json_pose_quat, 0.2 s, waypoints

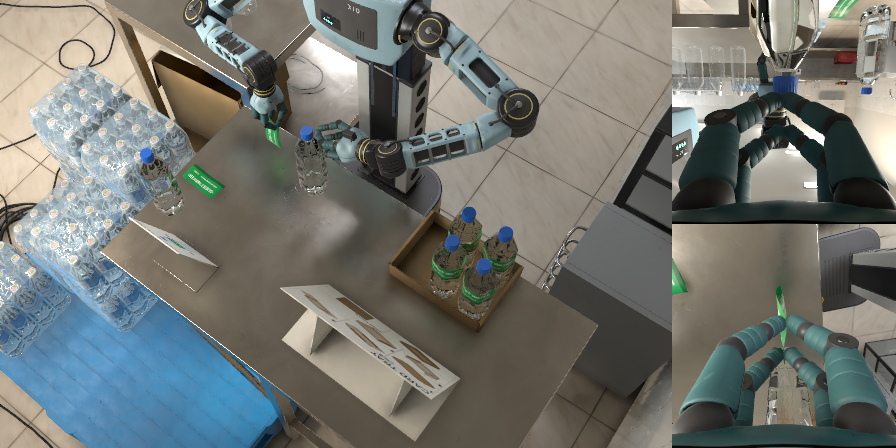R 340 -100 163, 0 1 -100, -98 20 0, 0, tips 18 -6 133, 19 9 133, -19 7 134, -19 -7 134. L 366 111 292, -2 -93 -37, 100 -2 0, 0, tips 19 4 131, 19 -9 131, -19 -6 131, -19 7 131. Base. Camera 1164 836 1840, -35 -31 -88, -59 80 -5
{"right": {"position": [0.340, -0.100, 0.163], "rotation": [0.004, -0.631, 0.776, 0.003], "gripper": 0.000, "thumb": [0.018, -0.006, 0.133], "index": [0.019, 0.009, 0.133], "middle": [-0.019, 0.007, 0.134], "ring": [-0.019, -0.007, 0.134]}, "left": {"position": [0.366, 0.111, 0.292], "rotation": [0.391, 0.591, 0.579, -0.403], "gripper": 0.000, "thumb": [0.019, 0.004, 0.131], "index": [0.019, -0.009, 0.131], "middle": [-0.019, -0.006, 0.131], "ring": [-0.019, 0.007, 0.131]}, "base": [0.000, 0.000, 0.000]}

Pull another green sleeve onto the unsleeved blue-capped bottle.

{"right": {"position": [0.339, -0.100, 0.214], "rotation": [0.004, -0.409, 0.912, 0.001], "thumb": [0.018, 0.000, 0.130], "index": [0.019, 0.000, 0.129], "middle": [-0.019, -0.003, 0.130], "ring": [-0.019, 0.003, 0.130]}, "left": {"thumb": [0.019, 0.002, 0.130], "index": [0.019, -0.007, 0.130], "middle": [-0.019, -0.002, 0.130], "ring": [-0.019, 0.003, 0.129]}}
